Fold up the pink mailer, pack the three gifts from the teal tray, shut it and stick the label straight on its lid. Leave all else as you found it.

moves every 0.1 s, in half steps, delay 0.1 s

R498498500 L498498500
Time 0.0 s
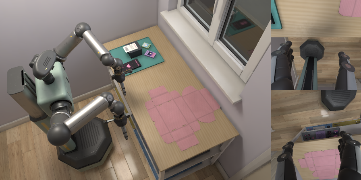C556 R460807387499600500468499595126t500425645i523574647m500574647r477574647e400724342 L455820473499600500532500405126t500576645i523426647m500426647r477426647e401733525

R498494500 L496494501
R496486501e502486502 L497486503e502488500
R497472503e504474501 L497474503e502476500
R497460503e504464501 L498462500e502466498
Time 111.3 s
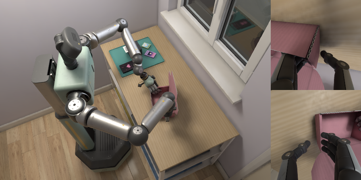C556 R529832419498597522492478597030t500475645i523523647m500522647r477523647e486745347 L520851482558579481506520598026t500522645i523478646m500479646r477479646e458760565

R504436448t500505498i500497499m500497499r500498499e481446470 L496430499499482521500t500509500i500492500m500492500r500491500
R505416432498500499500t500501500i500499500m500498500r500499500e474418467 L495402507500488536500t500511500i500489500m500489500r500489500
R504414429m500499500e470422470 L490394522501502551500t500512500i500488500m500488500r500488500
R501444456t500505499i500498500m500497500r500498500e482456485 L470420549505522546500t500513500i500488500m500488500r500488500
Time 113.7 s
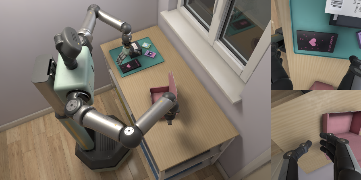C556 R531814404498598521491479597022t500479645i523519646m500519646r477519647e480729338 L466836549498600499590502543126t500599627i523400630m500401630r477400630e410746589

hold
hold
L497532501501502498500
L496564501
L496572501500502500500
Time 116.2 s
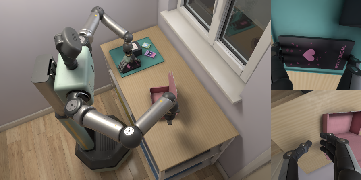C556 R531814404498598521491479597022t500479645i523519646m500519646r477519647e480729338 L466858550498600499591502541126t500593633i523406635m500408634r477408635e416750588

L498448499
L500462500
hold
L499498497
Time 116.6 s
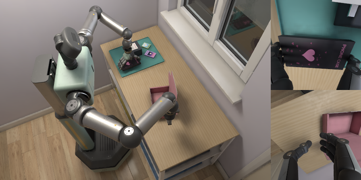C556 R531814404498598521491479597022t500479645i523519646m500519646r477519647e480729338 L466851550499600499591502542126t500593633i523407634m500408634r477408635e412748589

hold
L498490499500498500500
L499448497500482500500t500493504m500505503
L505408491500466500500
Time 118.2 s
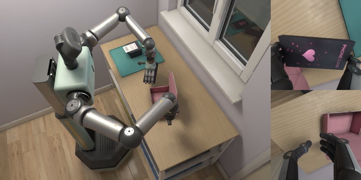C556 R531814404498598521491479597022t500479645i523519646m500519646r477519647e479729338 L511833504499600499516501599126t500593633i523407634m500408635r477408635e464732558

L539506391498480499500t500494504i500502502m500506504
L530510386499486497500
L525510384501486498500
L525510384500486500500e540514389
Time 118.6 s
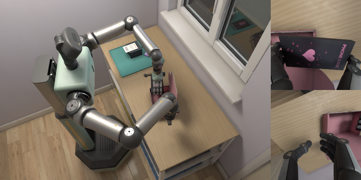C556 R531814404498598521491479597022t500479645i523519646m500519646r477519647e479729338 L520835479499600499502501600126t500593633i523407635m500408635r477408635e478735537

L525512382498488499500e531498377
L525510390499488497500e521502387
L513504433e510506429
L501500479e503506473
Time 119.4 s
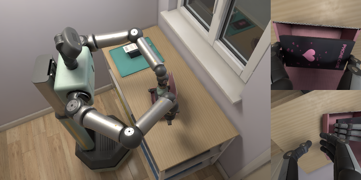C556 R531814404498598521491479597022t500479645i523519646m500519646r477519647e479729338 L526837454500600499492501600126t500594633i523407635m500408635r477408635e485737510

hold
L497500503
hold
hold
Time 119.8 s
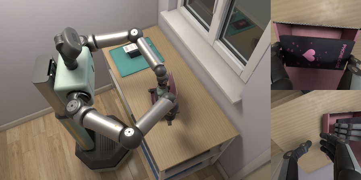C556 R531814403498598521492479597022t500479645i523519646m500519646r477519647e479729338 L526838454500600499492501600126t500594633i523407635m500408635r477408635e485737510

Li500501500m500505503r500506504
hold
L496512501
L494536500
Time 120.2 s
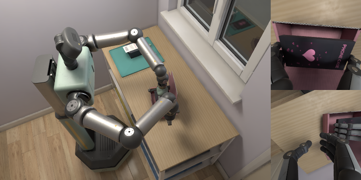C556 R531814403498598521491479597022t500479645i523519646m500519646r477519647e479729338 L526838454500600499492501600126t500594633i523407634m500408635r477408635e485737510

L494556500
L498562499500498500500
L498562499
L497562501
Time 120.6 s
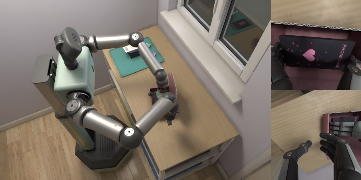C556 R531814403498598521491479597022t500479645i523519646m500519646r477519647e479729338 L525850454500600499491501600126t500594633i523407634m500408635r477408635e485744508

L497550503
L497530501t500495504
L497514501t500498501i500500501m500502501r500503501
Lt500499500i500500501m500500501r500500501
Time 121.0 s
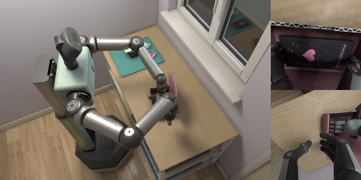C556 R531814403498598521491479597022t500479645i523519646m500519646r477519647e479729338 L525860454500600499491501600126t500594632i523407634m500408635r477408635e485751506

Lt500499500i500499500m500499500r500499500
Lt500500499i500499499m500499499r500499499
Lt500501500i500499499r500500499
Lt500501500i500498499m500499499r500499499
Lt500503498i500496498m500496498r500496498
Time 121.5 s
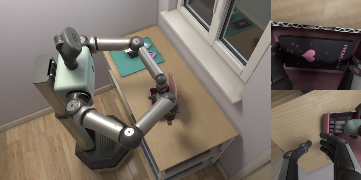C556 R531814403498598521491479597022t500479645i523519646m500519646r477519647e479729338 L525860454500600499491501600126t500597630i523404633m500405633r477406633e485752506

Lt500503497i500497498r500496497
Li500499499m500498499r500498499
hold
Lt500502498
L497486501
L497468501
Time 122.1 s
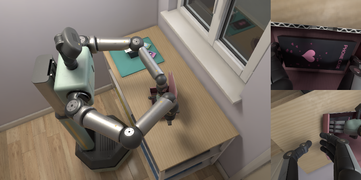C556 R531814403498598521491479597022t500479645i523519646m500519646r477519647e479729338 L525860454500600499491501600126t500598628i523403632m500403632r477403632e485752506

L499440502t500498503i500503502m500503502r500504502e501460504
L499412504t500494506i500507504m500507504r500507504
L497398508t500490509i500510507m500510507r500510507
L495402513500502500500t500488509i500511507m500511507r500511507
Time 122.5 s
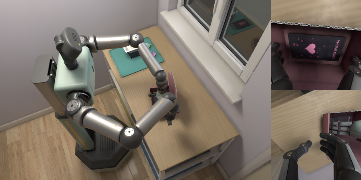C556 R531814403498598521491479597022t500479645i523519646m500519646r477519647e479729338 L525845454500600499491501600126t500597631i523407635m500407635r477407635e485740510

L489424536500506500500t500487509i500510507m500510507r500511508
L481456572500510500500t500487508i500510506m500510506r500512507
L476480604500514500500t500487508i500511507m500511507r500512507e478472586
L474496620499516502500t500488505i500512505m500512505r500512504
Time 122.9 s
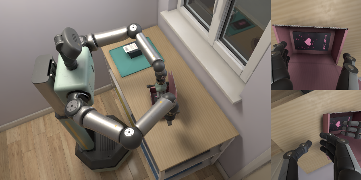C556 R531814403498598521491478597022t500479645i523519646m500519646r477519647e479729338 L523832462501600499496501600126t500585640i523417642m500417642r477418642e483733520

L469502627499518502500t500489503i500512503m500512503r500511502
L469504629502518501500t500491501i500512501m500512501r500510500
L472504626502518501500t500497500i500510500m500510500r500509500
L478504628500516500500i500510500m500510500r500510500e446494585
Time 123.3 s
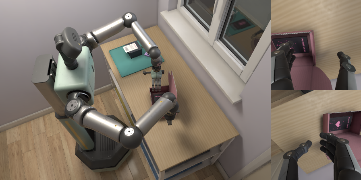C556 R531814404498598521491479597022t500479645i523519646m500519646r477519647e479729338 L517832489500600499509501600122t500571645i523432647m500432647r477433646e474730542

L483504626500516500500t500499500i500510500m500510500r500511500e446494574
L488504629502518501500t500494500i500511500m500511500r500511500e447498566
L490506630502518501500t500491500i500511500m500511500r500511500e447502560
L492504629500518500500t500489500i500505500m500505500r500506500e450502550
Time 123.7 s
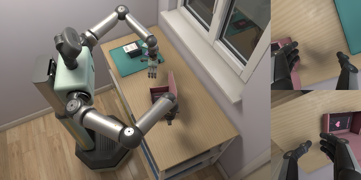C556 R531814404498598521491479597022t500479645i523519646m500519646r477519647e479729338 L513833520499600499524501597104t500568645i523446647m500446647r477447646e459729563

L492504629500518500500t500488500i500505500m500505500r500505500
L492504629501518498500t500488500e453518543
L491506626503516499500t500489500i500503500e459526536
L491506626502516501500t500498500i500502500m500502500r500503500e467516526
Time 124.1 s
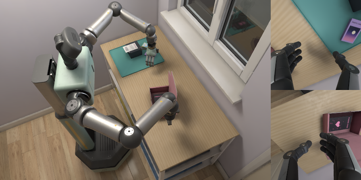C556 R531814404498598521491479597022t500479645i523519646m500519646r477519647e479729338 L512834545500600498535502594088t500557645i523451647m500451647r477452646e450731571

L491504626502518501500t500495500i500505500m500505500r500504500e474516520
L493504627503518499500t500499500i500501500m500501500r500500501e479520516
L491502597501514498500t500496500r500499500
L494498547i500498500r500498500
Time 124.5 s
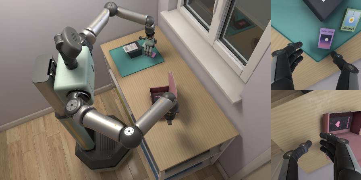C556 R531814404498598521491479597022t500479645i523519646m500519646r477519647e479729338 L510836576499600499547502588079t500552645i523455647m500455647r477454647e441735578

L497496508502502501500
Lm500499500
hold
hold
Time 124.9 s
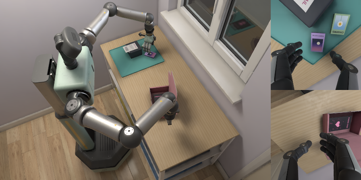C556 R531814404498598521491479597022t500479645i523519646m500519646r477519647e479729338 L510836579499600499549502587078t500550645i523453647m500454647r477453647e441735578

hold
L499498497
L499498496
hold
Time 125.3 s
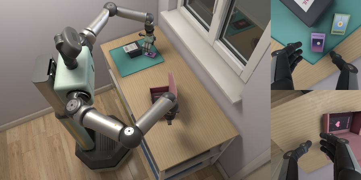C556 R531814404498598521491479597022t500479645i523519646m500519646r477519647e479729338 L510836579499600499549501587078t500549645i523453647m500453647r477453647e442735577

hold
hold
L497526501
L499554504e514538497
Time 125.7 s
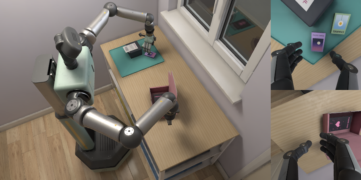C556 R531814404498598521491479597022t500479645i523519646m500519646r477519647e479729338 L510837579499600499549501587078t500549645i523453647m500453647r477453647e442736577

L499560504
L497554503
L498546499
L497540497t500498500i500502500m500502500r500502500
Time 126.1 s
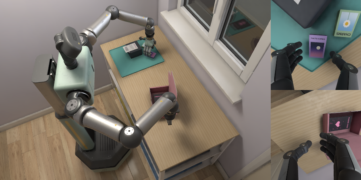C556 R531814404498598521491479597022t500479645i523519646m500519646r477519647e480729338 L510849580499600499549502587078t500549645i523453647m500453647r477453647e444742577

L499532497t500495500i500505500m500505500r500505500
L498520499
L498508499t500496500i500505500m500505500r500505500
Lt500497500i500504500m500504500r500504500
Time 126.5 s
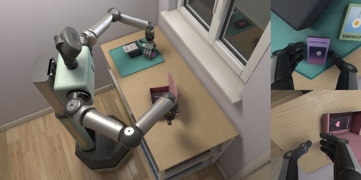C556 R531814404498598521491479597022t500479645i523519646m500519646r477519647e479729338 L510856580499600499549501587071t500546645i523457647m500457647r477457646e446746576

hold
Lt500495500i500504500m500504500r500504500
Lt500492500i500507500m500506500r500507500
Lt500489500i500509500m500509500r500509500
Lt500488500i500510500m500510500r500510500
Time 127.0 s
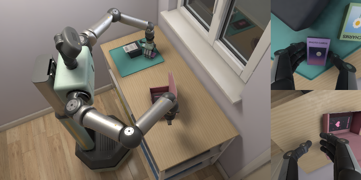C556 R531814404498598521491479597022t500479645i523519646m500519646r477519647e479729338 L510856580499600499549501587059t500540645i523464647m500463647r477464647e446746576

Lt500497500i500501500m500505500r500505500
Lt500496499i500501500m500501500r500501500
Lt500491498i500503499m500502499r500502499
Lt500487497i500505499m500504499r500504499
Lm500505499r500505499
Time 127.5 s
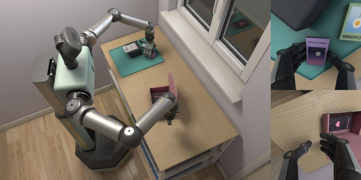C556 R531814404498598521491479597022t500479645i523519646m500519646r477519647e479729338 L510856580499600499549501587055t500538645i523466647m500466647r477466647e446746576

L499490497t500488498i500507499m500507499r500507499
L499480497
L498460499
L498446499
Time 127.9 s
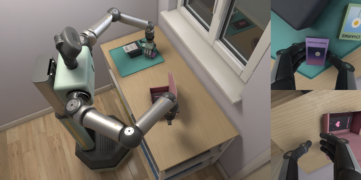C556 R531814404498598521491479597022t500479645i523519646m500519646r477519647e479729338 L510855580499600499549501587053t500537645i523466647m500466647r477466647e445746576

L497462497
hold
L498498499
hold
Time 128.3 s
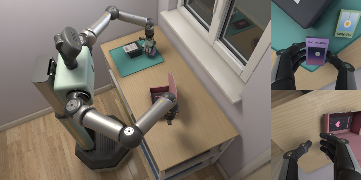C556 R531814404498598521491479597022t500479645i523519646m500519646r477519647e479729338 L510848580499600499549501587053t500537645i523466647m500466647r477466647e443743577

L499490497500498500500
L496452492500492500500
L499416480500484500500
L499428449500482500500e499468497
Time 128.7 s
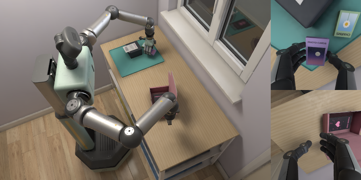C556 R531814404498598521491479597022t500479645i523519646m500519646r477519647e479729338 L510844579499600499547502588053t500537645i523466647m500466647r477466647e442741578

L503458414500482500500
L505482391500480500500
L506492383500480500500
L504496382500482500500
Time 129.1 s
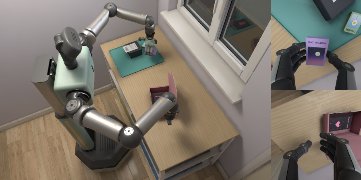C556 R531814404498598521491479597022t500479645i523519646m500519646r477519647e479729338 L511833560500600499532501595053t500537645i523466647m500466647r477466647e444737576

L503496378500482500500e548496466
L503496380499482502500e553486459
L503496378499482502500e558482451
L504496381500480500500e557488448
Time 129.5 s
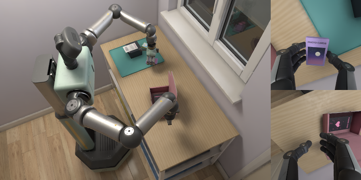C556 R531814404498598521491479597022t500479645i523519646m500519646r477519647e479729338 L512833537499600500520500598053t500537645i523466647m500466647r477466647e452735570

L504496381498480499500e556494444
L506496383498482499500
L508498382500484500500e561494424
L513500379500486500500e561488413
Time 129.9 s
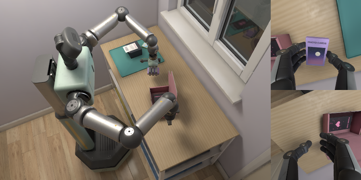C556 R531814404498598521491479597022t500479645i523519646m500519646r477519647e479729338 L514833511500600500506500600053t500537645i523466647m500466647r477466647e464733558

L518500383498490499500e556494409
L523500383498492499500
L525502384498494499500
L524504385500494500500
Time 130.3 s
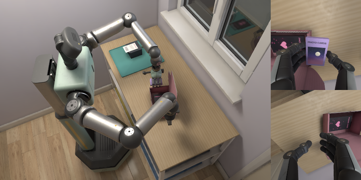C556 R531814404498598521491479597022t500479645i523519646m500519646r477519647e479729338 L519833485500600499497501600053t500537645i523466647m500466647r477466647e476732539

L523504387500494500500
L521512406500494500500e524516404
L516524427498496499500e515518423
L510538455
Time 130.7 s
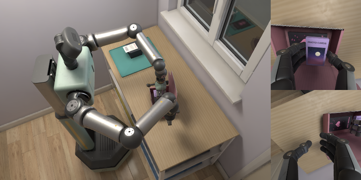C556 R531814403498598521491479597022t500479645i523519646m500519646r477519647e479729338 L524835461499600500493500600053t500537645i523466647m500466647r477466647e484736517

L505552480
L499562496
L497562501501498498500t500492499i500505499m500505499r500505499
L497544501t500497500i500502500m500502500r500502500
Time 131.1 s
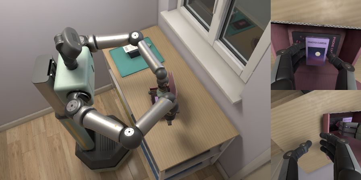C556 R531814404498598521491479597022t500479645i523519646m500519646r477519647e479729338 L526846454499600499492501600053t500537645i523466647m500466647r477466647e485743509

L497520501t500501500i500499500m500499500r500499500
L497506501
Li500499500m500499500r500499500
Lt500501500i500499500m500499500r500499500
